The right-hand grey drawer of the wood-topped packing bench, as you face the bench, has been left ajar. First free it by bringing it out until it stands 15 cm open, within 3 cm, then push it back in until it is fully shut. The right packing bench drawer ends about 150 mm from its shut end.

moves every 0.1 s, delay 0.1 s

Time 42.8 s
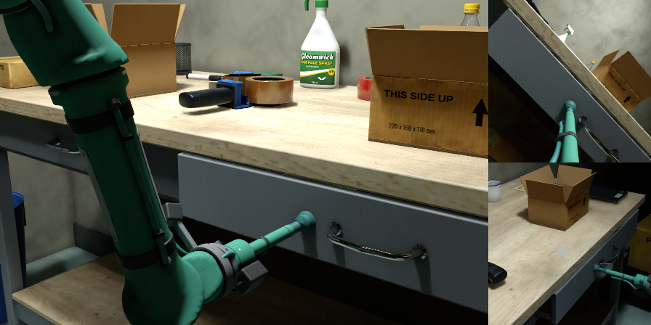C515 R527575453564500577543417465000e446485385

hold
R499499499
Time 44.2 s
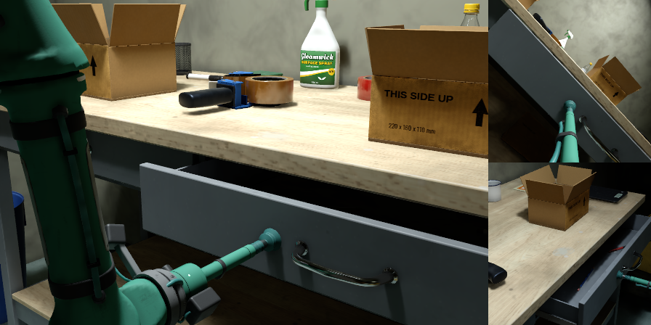C515 R512575436564500577543417465000e443481374

hold
R504499505
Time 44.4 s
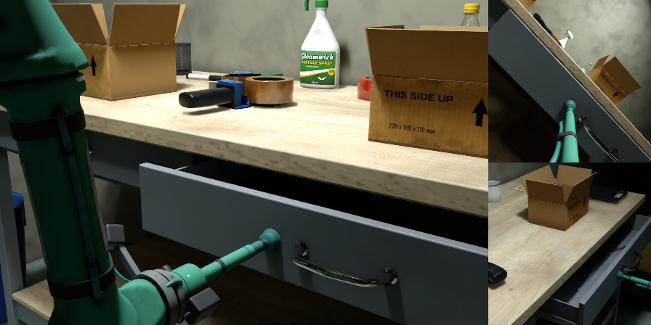C515 R512575436564500577543417465000e443481374

R510499513
R519499523
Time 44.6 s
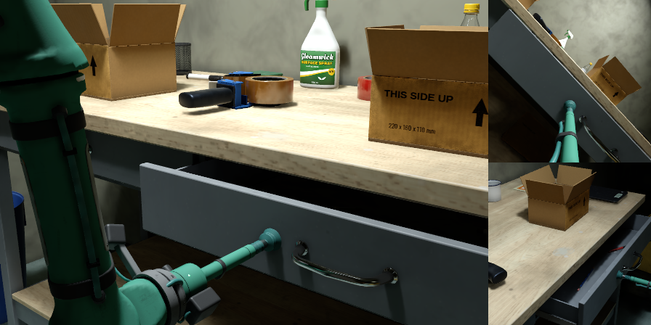C515 R514575437564500577543417465000e444482375

R525499531
R528499534
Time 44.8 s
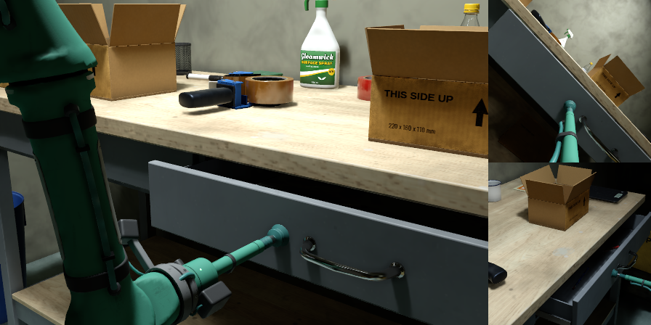C515 R518575443564500577543417465000e445483379

R527499533
R526499532
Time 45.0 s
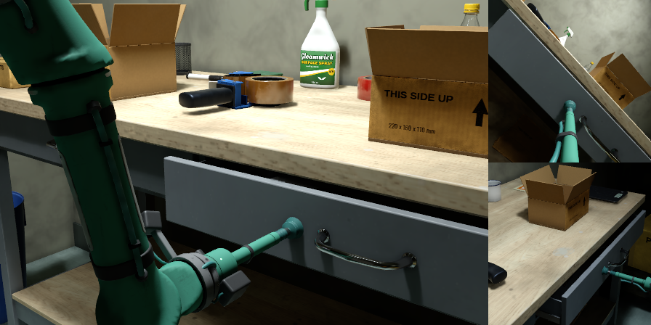C515 R524575450564500577543417465000e446484383

R525499531
R522499528
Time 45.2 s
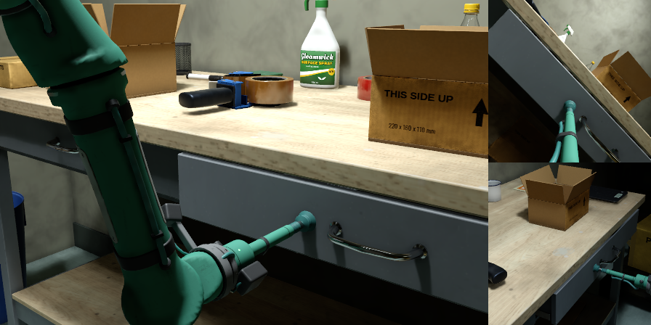C515 R530575456563500577543417465000e447486387

R519499523
R514499518
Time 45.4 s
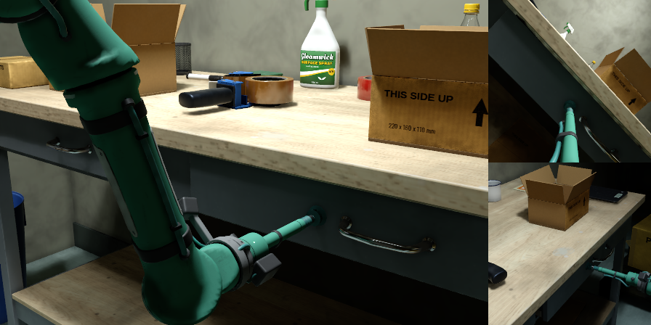C515 R534575461563500577543417465000e448488390

R511499513
R507499509
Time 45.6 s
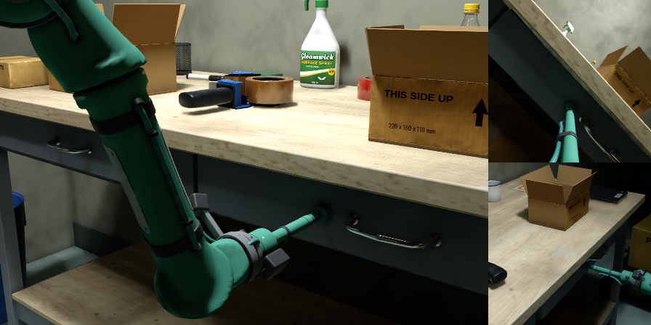C515 R536575464563500577543417465000e449489391

R504499505
hold
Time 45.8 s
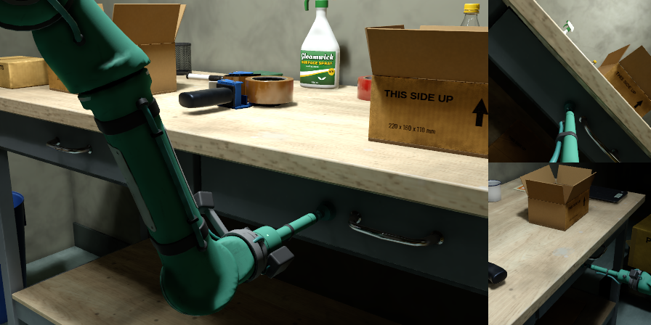C515 R537575465564500577543417465000e449489392

R503499504
R503499504
hold
R503499504500500499530
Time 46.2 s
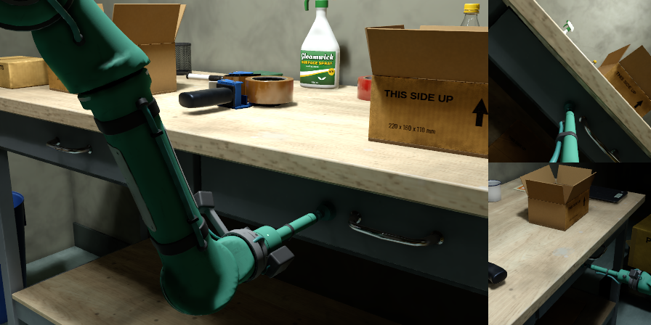C515 R537575465564500577543417465000e449489392

hold
hold
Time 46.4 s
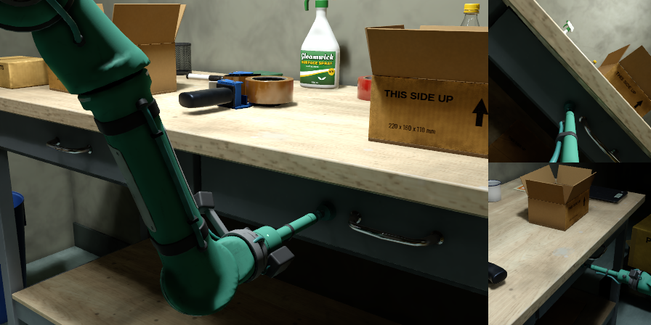C515 R537575465564500577543417465000e449489392

hold
hold
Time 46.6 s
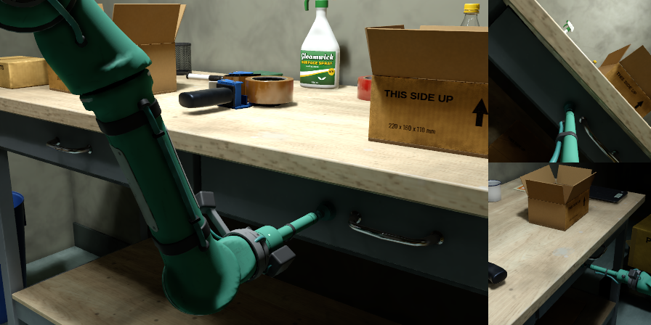C515 R537575466563500577542417465040e449489392

hold
R499499499499500500500
R493499492497500502500
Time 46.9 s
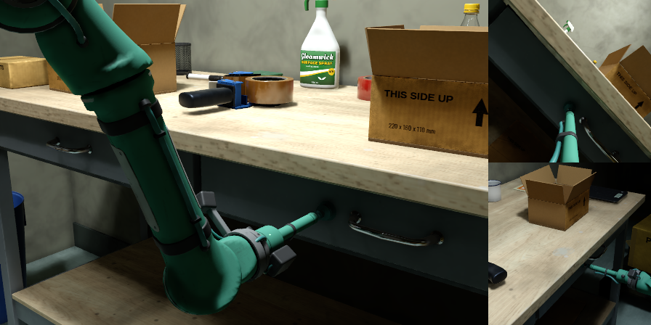C515 R537575466563500577542416465040e449489392

R486499483495500504500
R482497478493500506500
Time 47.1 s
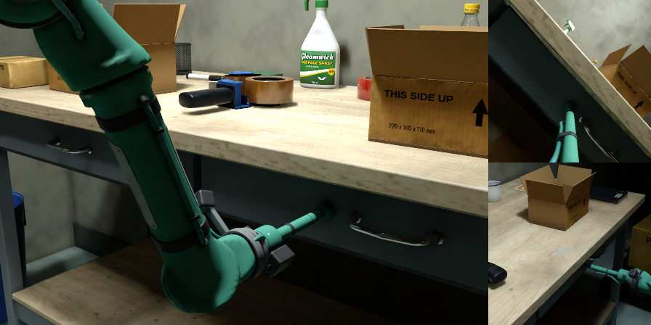C515 R535575463563503577544416467040e448484390

R480497476491500508500
R480495476489500508500
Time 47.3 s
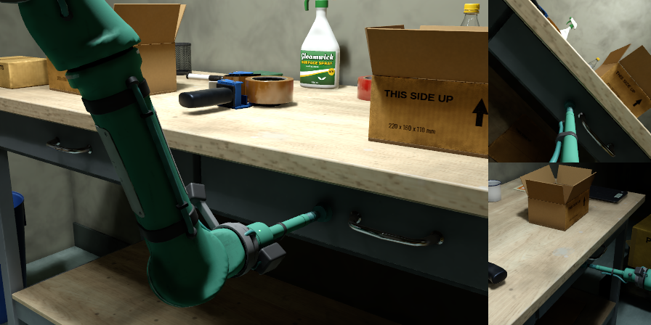C515 R531575458563511577548417472040e445476387

R480492477489500508500
R481489477489500509500
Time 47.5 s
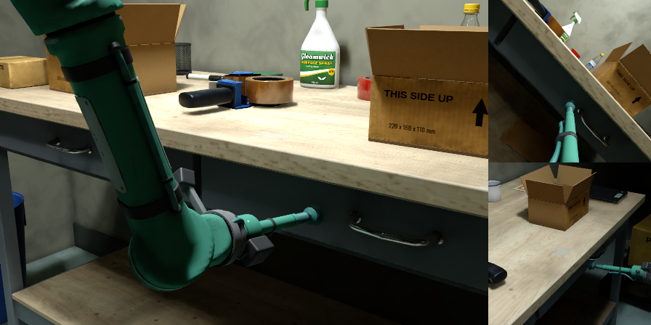C515 R527574453562521575553418479040e441467384

R480487476488500510500
R479485476487499511500
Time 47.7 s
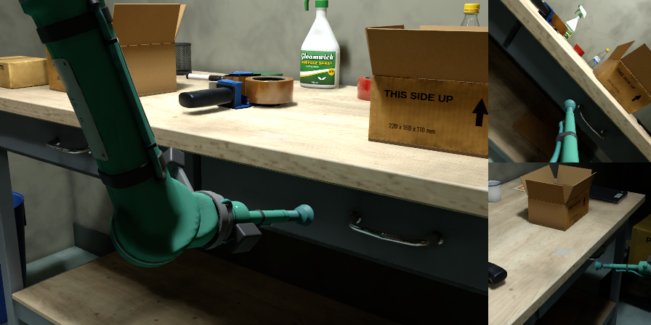C515 R523571448561531573559421485040e436457381

R482486479486499512500
R487489484485500513500
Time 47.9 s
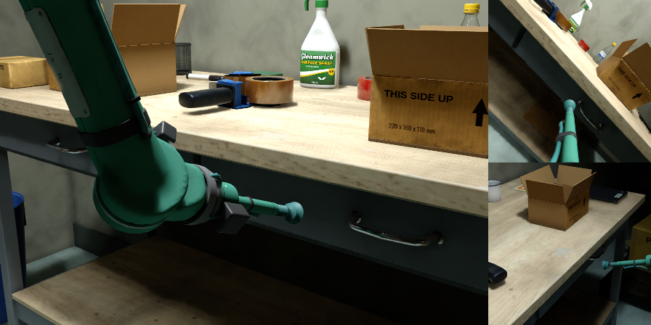C515 R518568443558543569565425493040e431446379

R492492490488500510500
R497495496494499505500
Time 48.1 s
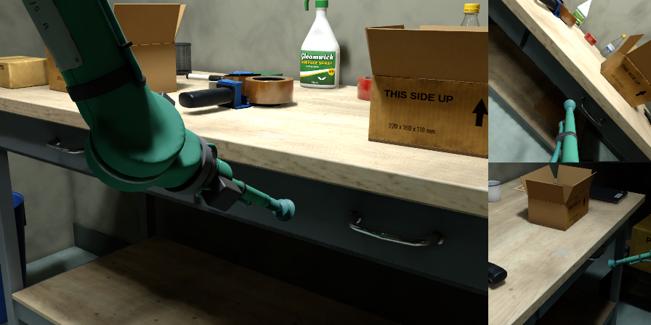C515 R516566440553555564572430500040e427439378

R499499499
hold
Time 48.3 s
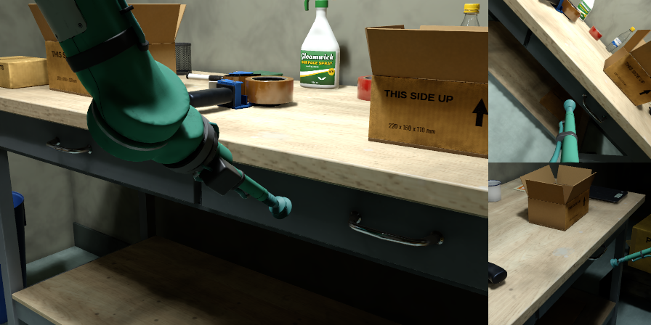C515 R515565439551558563574432503040e427438378

hold
hold
hold
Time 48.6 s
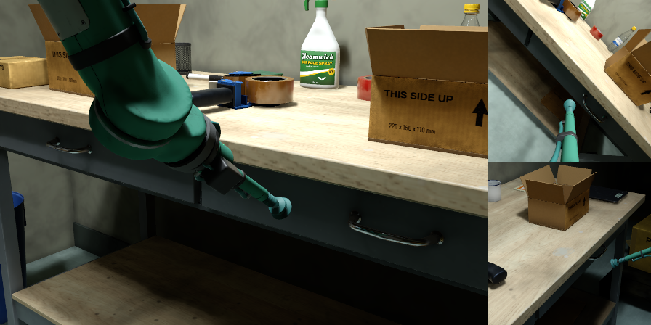C515 R515565439551559563574433503040e427438378

R500498501
hold
hold
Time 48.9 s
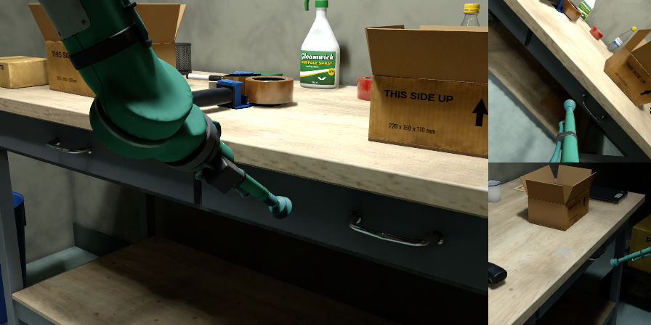C515 R515565439551559563574433503040e427438378

hold
hold
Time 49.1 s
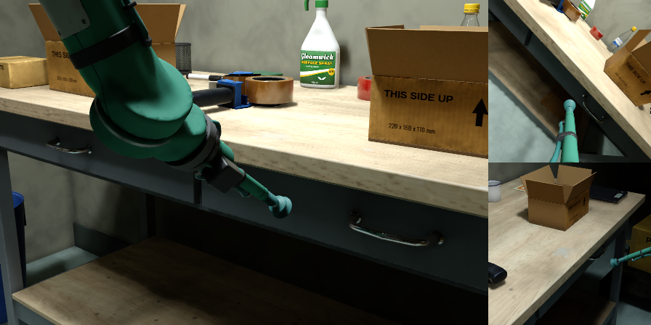C515 R515565439551559563574433503040e427438378

hold
hold
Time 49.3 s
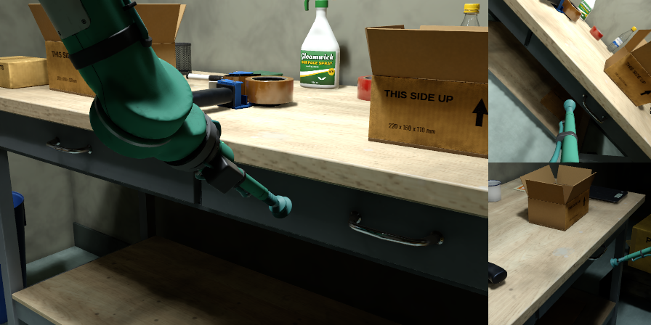C515 R515565439551559563574433503040e427438378

hold
hold
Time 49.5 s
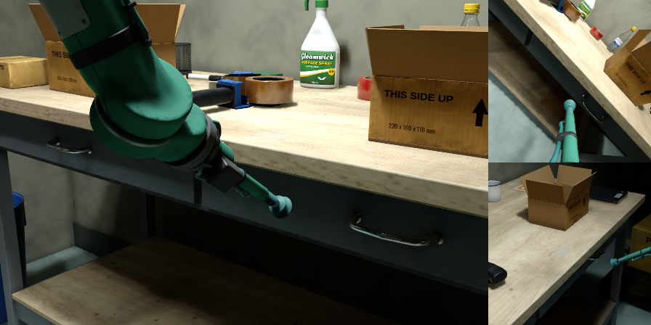C515 R515565439551559563574433503040e427438378

hold
hold
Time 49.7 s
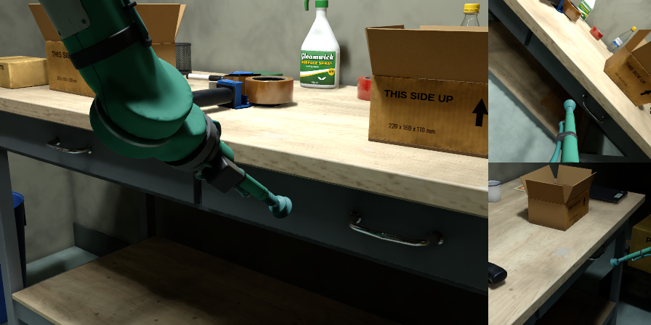C515 R515565439551559563574433503040e427438378

done
